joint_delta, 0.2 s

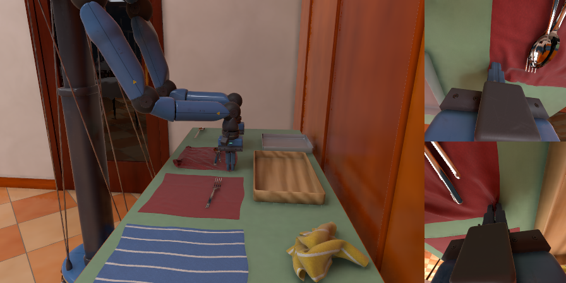R joints -23 18 68 0 -85 -68, 504 -34 13, 0 0 -100, 100 1 0, 7. L joints -1 10 78 0 -88 -88, 499 208 13, 1 0 -100, -100 -1 -1, 0. Torso joints 728. Base. Camera 597 -1183 468, -14 95 -29, 99 14 -1

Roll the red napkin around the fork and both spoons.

R500500498500502500501 L501501502501495500501 B500500500
